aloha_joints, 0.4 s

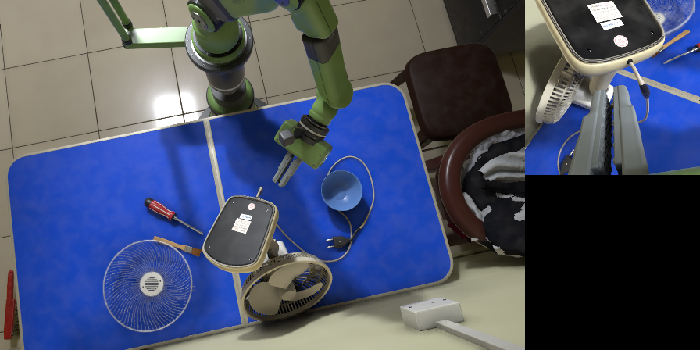R joints -48 32 126 -100 68 -38, 375 125 279, 68 -50 -54, -64 -76 -10, 5. Camera 525 87 1193, -19 1 -98, 4 100 0
[-0.843, 0.554, 2.200, -1.739, 1.186, -0.667, 0.05]

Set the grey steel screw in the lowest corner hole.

[-0.774, 0.640, 2.270, -2.007, 1.505, -0.349, 0.00]
